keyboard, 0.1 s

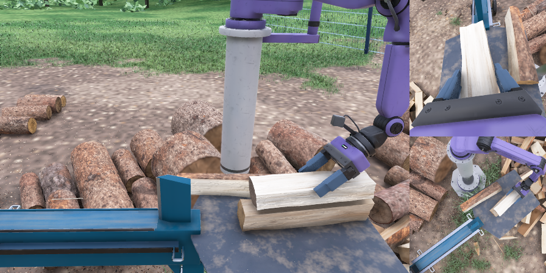R 272 417 597, -75 65 -13, -15 3 99, 71. Camera 1091, 1 45 89, 100 -2 0

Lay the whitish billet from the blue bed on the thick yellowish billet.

> f2 x10
